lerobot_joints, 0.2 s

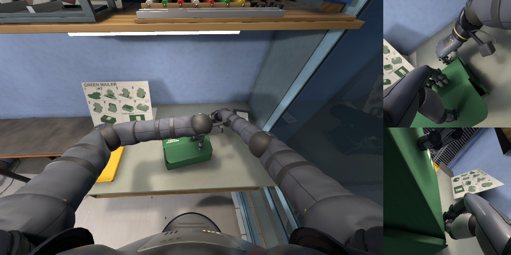R joints 59 6 -71 23 -50 62 77, 632 -10 68, 5 38 -93, 3 93 38, 0, tips 14 42 123, 21 51 126, 5 50 125, -13 51 122, -27 53 109. L joints 65 12 -83 102 39 -100 96, 475 -32 181, -16 -4 -99, -96 -22 16, 61, tips 15 -9 124, 21 -85 125, 4 -85 125, -12 -86 121, -27 -87 109. Torso joints 797. Base. Head 0 50. Camera 127 0 704, 64 0 -77, 0 -100 0
{"right_j1.pos": 59.5, "right_j2.pos": 6.4, "right_j3.pos": -71.2, "right_j4.pos": 22.7, "right_j5.pos": -50.0, "right_j6.pos": 62.2, "right_j7.pos": 77.1, "right_grip.pos": 0, "right_thumb_x.pos": 14.4, "right_thumb_y.pos": 41.8, "right_thumb_z.pos": 123.5, "right_index_x.pos": 21.3, "right_index_y.pos": 51.4, "right_index_z.pos": 125.6, "right_middle_x.pos": 4.6, "right_middle_y.pos": 50.0, "right_middle_z.pos": 124.8, "right_ring_x.pos": -12.6, "right_ring_y.pos": 50.6, "right_ring_z.pos": 122.0, "right_little_x.pos": -27.5, "right_little_y.pos": 53.0, "right_little_z.pos": 109.0, "left_j1.pos": 65.5, "left_j2.pos": 12.1, "left_j3.pos": -83.0, "left_j4.pos": 102.1, "left_j5.pos": 39.2, "left_j6.pos": -100.2, "left_j7.pos": 96.0, "left_grip.pos": 64, "left_thumb_x.pos": 14.6, "left_thumb_y.pos": -9.0, "left_thumb_z.pos": 124.4, "left_index_x.pos": 21.1, "left_index_y.pos": -85.3, "left_index_z.pos": 125.4, "left_middle_x.pos": 3.9, "left_middle_y.pos": -85.1, "left_middle_z.pos": 125.3, "left_ring_x.pos": -12.5, "left_ring_y.pos": -85.6, "left_ring_z.pos": 121.5, "left_little_x.pos": -27.1, "left_little_y.pos": -87.2, "left_little_z.pos": 109.2, "t1.pos": 797.0, "forward.pos": 0.0, "left.pos": 0.0, "turn_left.pos": 0.0, "pan.pos": -0.1, "tilt.pos": 50.1}

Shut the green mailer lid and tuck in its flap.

{"right_j1.pos": 57.8, "right_j2.pos": 10.1, "right_j3.pos": -71.8, "right_j4.pos": 29.9, "right_j5.pos": -50.5, "right_j6.pos": 60.0, "right_j7.pos": 79.1, "right_grip.pos": 0, "right_thumb_x.pos": 15.3, "right_thumb_y.pos": 44.5, "right_thumb_z.pos": 123.1, "right_index_x.pos": 20.9, "right_index_y.pos": 49.1, "right_index_z.pos": 124.8, "right_middle_x.pos": 4.6, "right_middle_y.pos": 49.4, "right_middle_z.pos": 124.5, "right_ring_x.pos": -12.6, "right_ring_y.pos": 50.5, "right_ring_z.pos": 122.0, "right_little_x.pos": -27.5, "right_little_y.pos": 52.5, "right_little_z.pos": 108.9, "left_j1.pos": 65.5, "left_j2.pos": 12.0, "left_j3.pos": -83.0, "left_j4.pos": 102.1, "left_j5.pos": 39.2, "left_j6.pos": -100.3, "left_j7.pos": 96.0, "left_grip.pos": 64, "left_thumb_x.pos": 14.7, "left_thumb_y.pos": -9.1, "left_thumb_z.pos": 124.4, "left_index_x.pos": 21.1, "left_index_y.pos": -85.3, "left_index_z.pos": 125.4, "left_middle_x.pos": 3.9, "left_middle_y.pos": -84.5, "left_middle_z.pos": 125.3, "left_ring_x.pos": -12.5, "left_ring_y.pos": -85.4, "left_ring_z.pos": 121.5, "left_little_x.pos": -27.2, "left_little_y.pos": -87.3, "left_little_z.pos": 109.2, "t1.pos": 797.0, "forward.pos": 0.0, "left.pos": 0.0, "turn_left.pos": 0.0, "pan.pos": -0.1, "tilt.pos": 50.1}
